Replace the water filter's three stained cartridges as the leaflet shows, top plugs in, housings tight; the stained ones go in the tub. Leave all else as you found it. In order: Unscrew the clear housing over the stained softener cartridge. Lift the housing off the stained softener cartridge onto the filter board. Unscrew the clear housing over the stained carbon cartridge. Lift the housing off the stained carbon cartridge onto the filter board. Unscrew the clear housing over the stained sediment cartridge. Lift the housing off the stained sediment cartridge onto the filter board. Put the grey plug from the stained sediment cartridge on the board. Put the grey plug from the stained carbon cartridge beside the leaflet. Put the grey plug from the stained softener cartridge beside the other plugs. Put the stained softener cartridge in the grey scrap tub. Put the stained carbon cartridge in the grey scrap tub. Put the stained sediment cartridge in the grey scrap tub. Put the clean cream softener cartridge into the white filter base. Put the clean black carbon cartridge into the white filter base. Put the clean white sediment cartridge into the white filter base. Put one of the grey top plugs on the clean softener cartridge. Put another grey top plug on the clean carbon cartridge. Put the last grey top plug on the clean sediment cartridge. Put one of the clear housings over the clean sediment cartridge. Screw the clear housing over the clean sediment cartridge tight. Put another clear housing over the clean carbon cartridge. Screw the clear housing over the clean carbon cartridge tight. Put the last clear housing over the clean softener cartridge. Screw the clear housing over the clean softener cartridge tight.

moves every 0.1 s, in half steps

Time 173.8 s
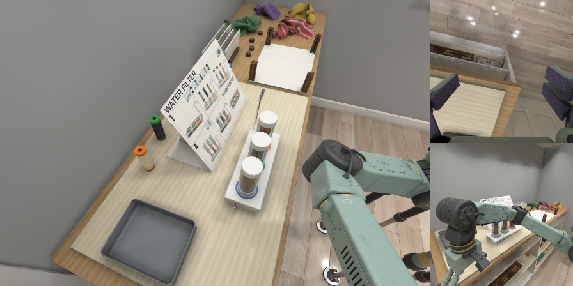C554 R551636225500600500486500401120e564604310

hold
R500494500
R500480500e500482500
R500464500e500464500
R500456500e500454500
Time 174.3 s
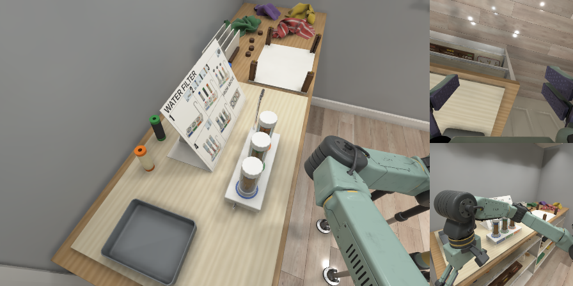C554 R551631225500600500486500401120e564600309

R500458500e500456500
R500468500e498464500
R500484500
hold
hold
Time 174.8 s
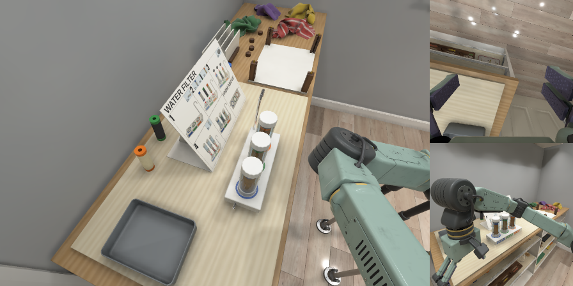C554 R551626225500600500486500401120e564593310

hold
hold
hold
B501502498
B502505493
B504510487
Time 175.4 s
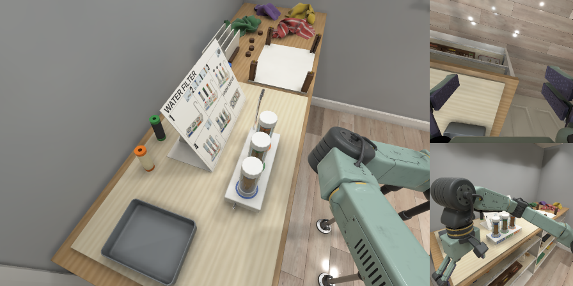C554 R550625226500600500485500401120e563593310

B505514482
B507519477
B508523472
B510526467
B512529463
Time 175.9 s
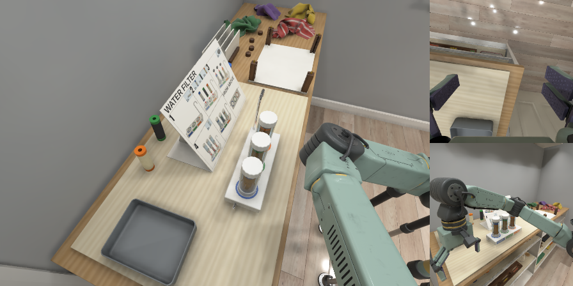C554 R538625230500600500476500403120e559593313

B513532460
B514535456
B515538453
B517540449
B517541448
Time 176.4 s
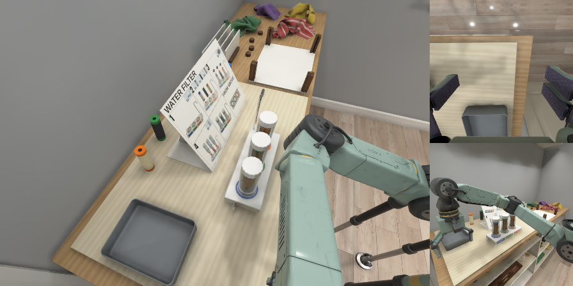C554 R517625241500600500460500408120e551593320

B518542446
B518543445
B518544444
B518544444
B518544445
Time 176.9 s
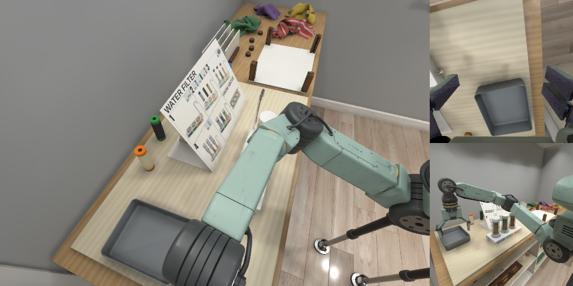C554 R494625260500600500442500418120e544593330

B518543445
B517541447
B517540449
B516538452
B515536455
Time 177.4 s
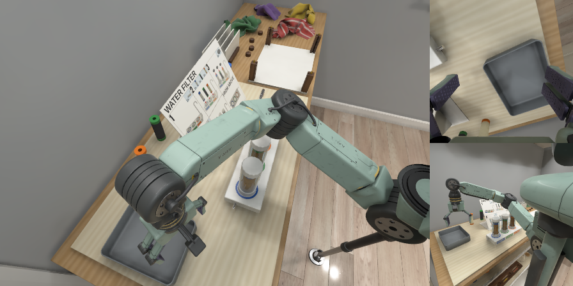C554 R476625282500600500428500431120e538593341

B513533459
B512529463
B510527466
B509523470
B508520475
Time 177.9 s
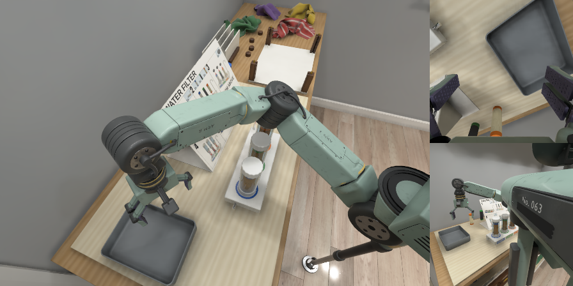C554 R466625299500600500419500442120e536593349

B506515481
B504511486
B502507490
B501504496
hold
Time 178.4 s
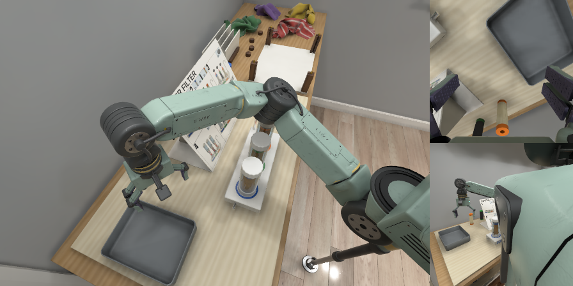C554 R464625305500600500416500445120e535593352

hold
hold
hold
E509507
E532527
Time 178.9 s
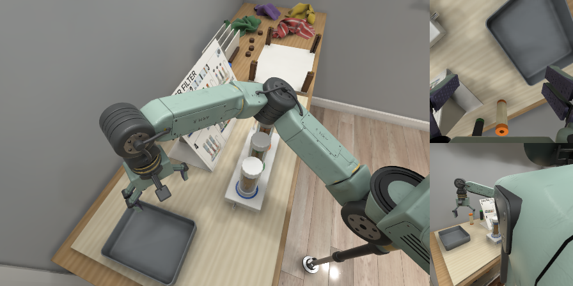C554 R463625305500600500416500445120e535593351

E561553
E584572
E586574
E566556
hold
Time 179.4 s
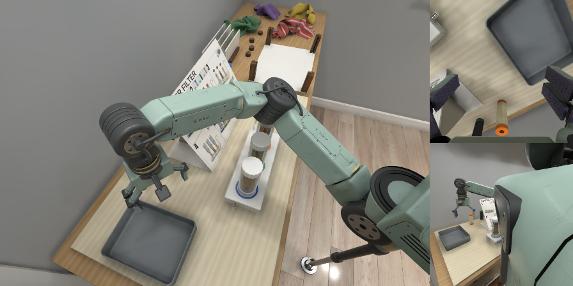C554 R463625305500600500416500445120e535593351

hold
hold
hold
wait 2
R502500503500502500460
R515494514500516500460
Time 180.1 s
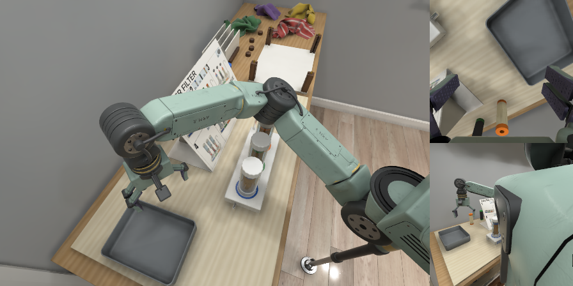C554 R464625305500600500416500446119e535593352

R531488524500532500460
R549480538500556500460
R559476548500576500466
R560476550499586498500
R556478545499588498500
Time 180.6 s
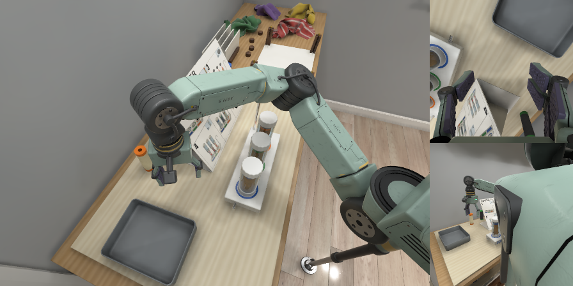C554 R476620316500600500400500498079e550588360

R551480542499588498500
R548482541500590500500
R547484540499592498500e556484515
R546484538499590498500e551492514
R545486536499590498500e554484509
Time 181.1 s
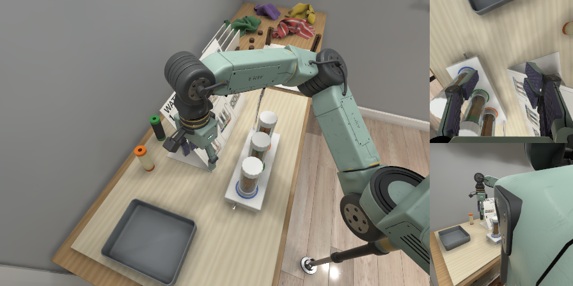C554 R489616326500600499431500573072e567582364

R544486535502590499500e548492511
R542486533502590499500e549492508
R542488536499590498500e549496508
R542486536499590498500e548496507
R542486533499590498500e550492503
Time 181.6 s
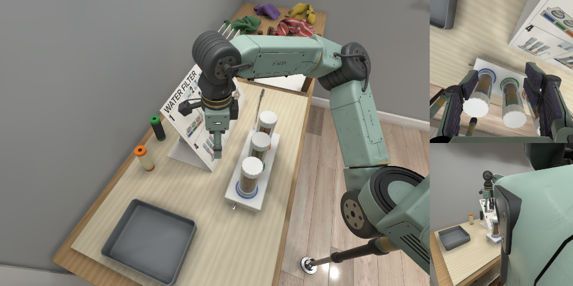C554 R501612336500600500508500600072e581580367

R542488533500590500500e548496504
R544490535500590500500e554492499
R544490535500588500500e548498501
R544490535500588497500e549496498
R545492536499590498500e551494494
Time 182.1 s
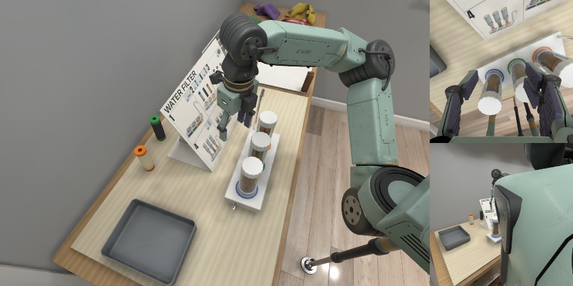C554 R512609345500600500579500561072e595578367

R546494535500590500500e552500496
R550494537500590500500e557494490
R553496540499590498500e555502494
R555498544499590498500e559500488
R559500546500590500500e565490476
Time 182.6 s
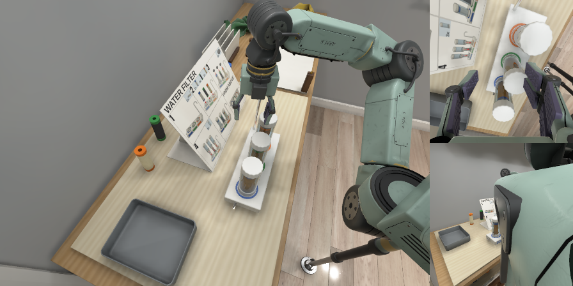C554 R526608355499600500599500483072e610578365

R563500548502586499500e564502482
R565502546500580497500e558510487
R553504540499560498500e549506486
R540504530500542500500
R520502513500520500500
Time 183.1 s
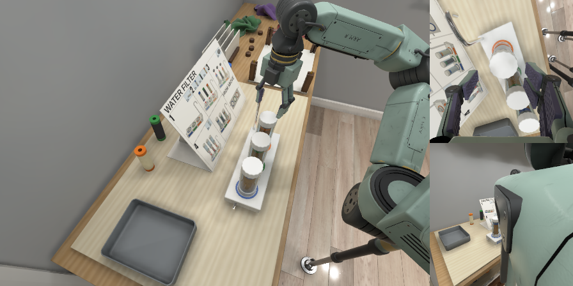C554 R541608366499600500570500428072e625579360

hold
R498500501
hold
R500502500
R499520496
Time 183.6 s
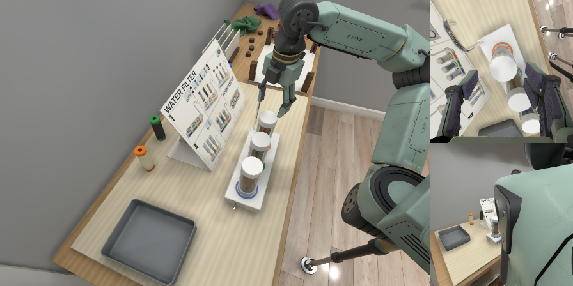C554 R541609367500600500567500426072e626578360

R497540492500502500500
R497558492500504500500
R498566494500504500500
R498568497500504500500
R499566498e508528511
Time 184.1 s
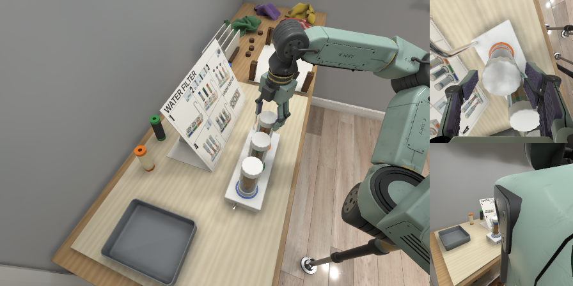C554 R541624365500600500565500424072e628583361

R500552500500502500500e506526511
R500540500
R500522500
hold
hold
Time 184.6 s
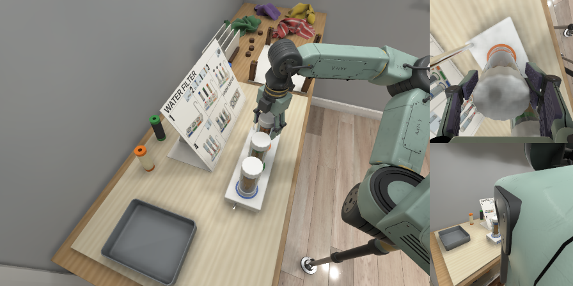C554 R540633365500600500565500424072e629587363

R500500500500500500476
hold
hold
hold
hold
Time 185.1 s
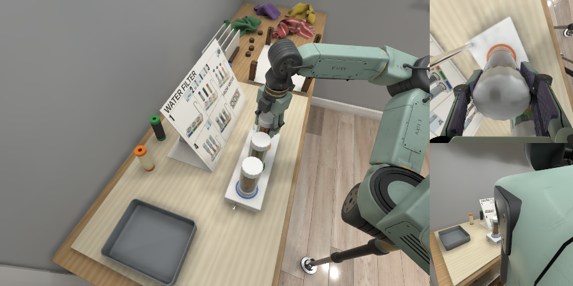C554 R540633365500600500565500424057e629587363

hold
hold
hold
hold
hold
R500500500500452500500
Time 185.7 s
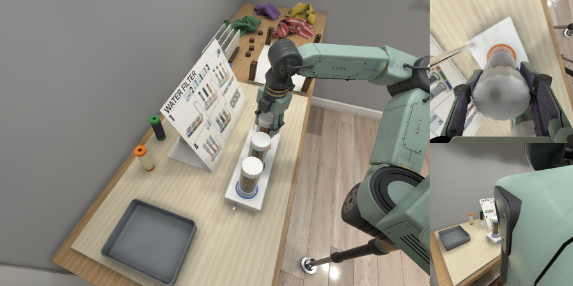C554 R540633365500600500564500424057e629587363

R500500500500402500500
R500500500500380500500
R500498500500378500500e492534519
R500498500500378500500e501508504
R500500500500380500500e503500500
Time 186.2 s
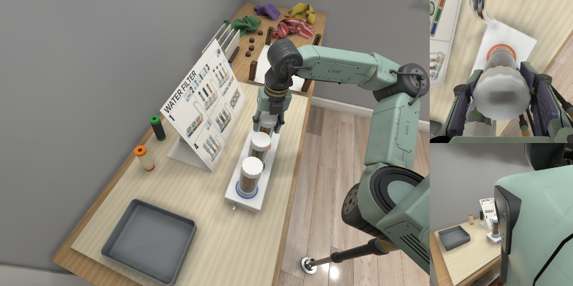C554 R540632365500600500599500514057e627596368

R500498500500378500500e501502502
R502498499500378500500e503498498
R502498499500380500500e503496498
R502498499500378500500e500502500
R502498499500380500500e502500499
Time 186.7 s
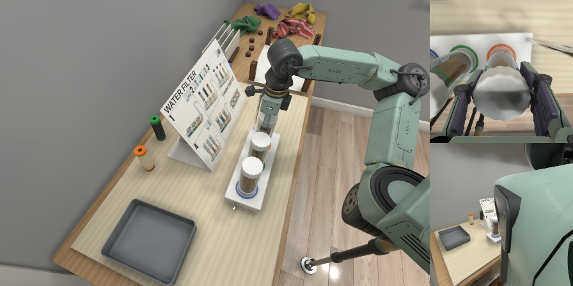C554 R540632365500600500530500595057e627596368

R502498499500380500500e503496498
R502498499500380500500e501502502
R502498499500378500500e500500500
R502498499500378500500e502494496
R502498499500380500500e502498499
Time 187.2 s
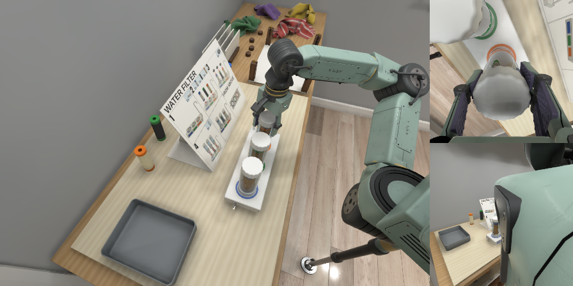C554 R541632365500600500429500570057e627595368

R503498500500378500500e501504502
R501498502500376500500e502498499
R500498500500378500500e500496497
R500498500500380500500e500500500
R500498500500376500500e500500500
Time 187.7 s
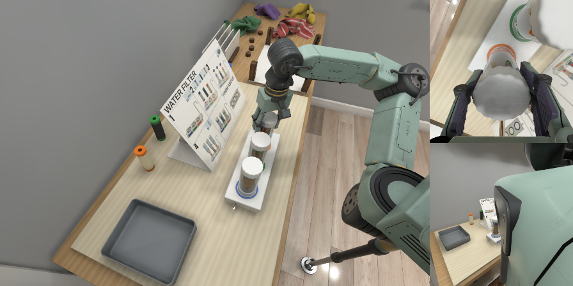C554 R541632365500600500406500467057e627596368

R501498502500386500500e500500500
R501498502500430500500
R500498500500474500500e502498499
hold
hold
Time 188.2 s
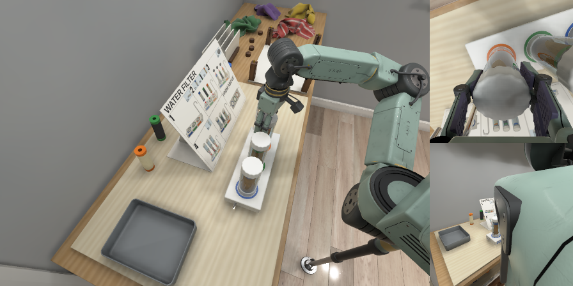C554 R541632365500600500437500422057e627595368

R500498500500500500512
hold
hold
hold
hold
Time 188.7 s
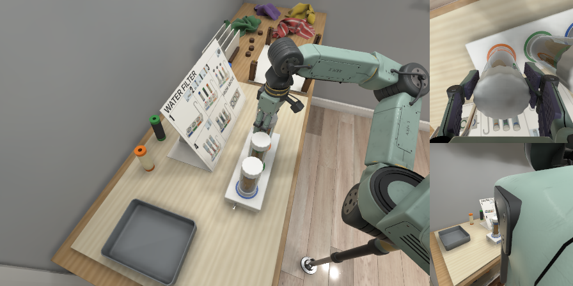C554 R541632365500600500437500422069e627595368

hold
R500500500500508500500
R500500500500550500500
R502500499500592500500
R503500500500614500500e512454473
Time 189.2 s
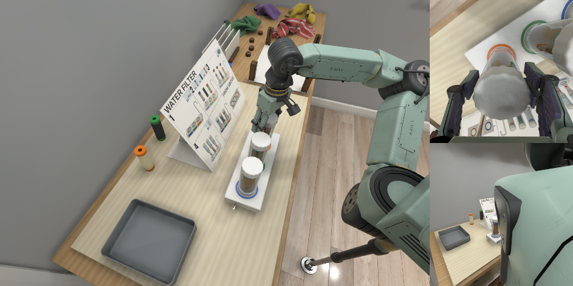C554 R541632365500600500414500448069e629591365

R500500500500618500500e507470482
R500500500500618500500e502494496
R500500500500618500500e500504503
R500500500500616500500e502498499
R500500500500616500500e500496497
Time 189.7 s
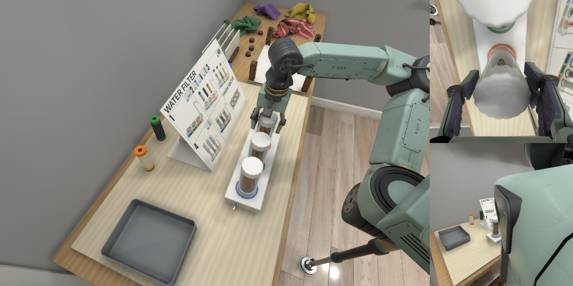C554 R541632365501600500414501552069e629587363

R500500500501618502500e500502500
R500500500501618502500e502500499
R500500500500620500500e500500500
R500500500498616501500e500504503
R500500500498616501500e499508506
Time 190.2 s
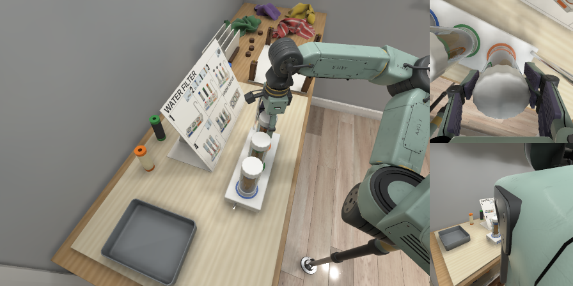C554 R541632365500600500506500600069e629587363

R500500500500618500500e500500500
R499502498500618500500e499494496
R499500498500618500500e500500500
R500500500500620500500e498502501
R501500502500618500500e500496497
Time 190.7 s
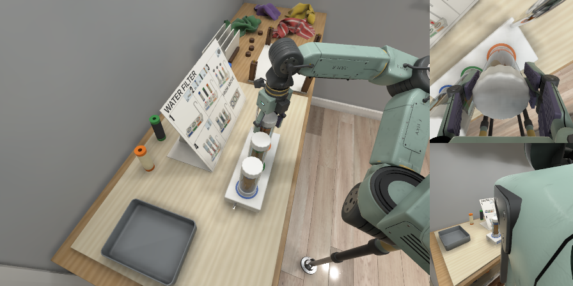C554 R541632365500600500591500541069e630587363

R500500500500620500500e500496497
R500500500500620500500e499508506
R500502500500616500500e498506504
R498500501500608500479e500498500
R500500500500570500500
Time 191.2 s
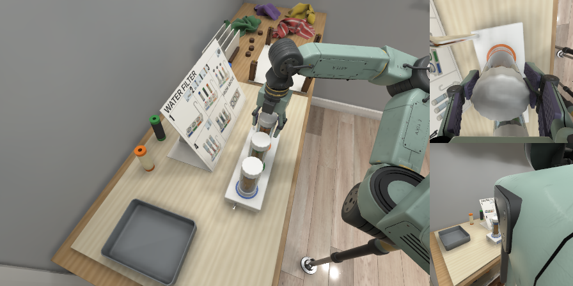C554 R541632365500600500580500440068e630587363

R500500500500526500500
hold
hold
hold
hold
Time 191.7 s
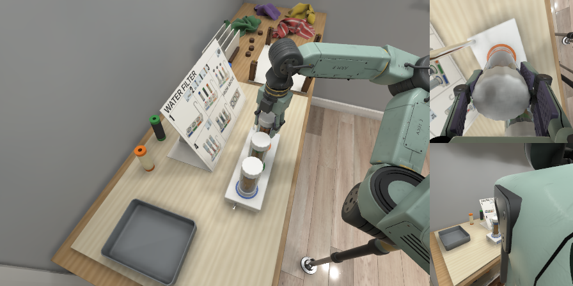C554 R541632365500600500573500431057e630586363

hold
R500500500500492500500
R500500500500450500500
R500500500500406500500e488554531
R500498500500384500500
